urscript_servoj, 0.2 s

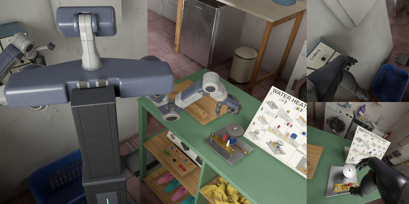R joints 54 36 47 123 -16 -110 -22, 92 -575 225, 6 -1 -100, -2 -100 0, 60, tips 15 9 125, 23 84 126, 6 84 125, -10 40 66, -21 39 60. L joints 72 83 -55 125 76 -98 45, 402 259 339, 0 0 -100, -100 0 0, 96, tips 15 12 123, 21 -106 124, 4 -106 125, -13 -107 122, -28 -102 104. Torso joints 657. Base. Camera -824 -51 1102, 76 -15 -64, -17 -98 2
servoj([0.9374, 0.6332, 0.8171, 2.1484, -0.2873, -1.9269, -0.3800]) # right
rq_move(96) # right
set_thumb([0.015, 0.009, 0.125]) # right
set_index([0.023, 0.084, 0.126]) # right
set_middle([0.006, 0.084, 0.125]) # right
set_ring([-0.010, 0.040, 0.066]) # right
set_little([-0.021, 0.039, 0.060]) # right
servoj([1.2504, 1.4521, -0.9594, 2.1777, 1.3199, -1.7126, 0.7807]) # left
rq_move(0) # left
set_thumb([0.015, 0.012, 0.123]) # left
set_index([0.021, -0.106, 0.124]) # left
set_middle([0.004, -0.106, 0.125]) # left
set_ring([-0.013, -0.107, 0.122]) # left
set_little([-0.028, -0.102, 0.104]) # left
set_torso([0.657])
set_base([0.000, 0.000, 0.0000])

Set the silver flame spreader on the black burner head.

servoj([0.9433, 0.6410, 0.8124, 2.1516, -0.2928, -1.9414, -0.3862]) # right
set_ring([-0.010, 0.041, 0.066]) # right
set_little([-0.028, -0.104, 0.102]) # left
set_base([0.000, 0.000, -0.0002])
